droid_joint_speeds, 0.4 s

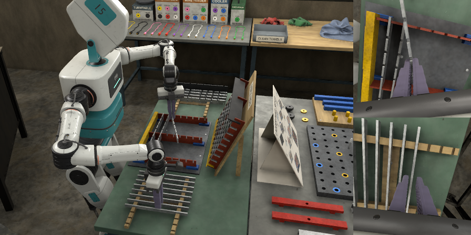R joints 85 79 -91 99 -92 84 25, 416 -455 58, 0 0 -100, -8 -100 0, 18. L joints 89 36 -89 117 89 -91 7, 382 116 93, 1 1 -100, 96 28 1, 5. Torso joints 369. Base. Camera 643 -1403 1082, -13 83 -54, 99 14 -2

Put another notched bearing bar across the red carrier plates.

[0.00, 0.00, 0.00, 0.00, 0.00, 0.00, 0.00, 0.86, -0.03, -0.52, 0.00, -0.24, -0.03, -0.01, -0.38, 1.00, 0.000, 0.000, 0.000, 0.000]
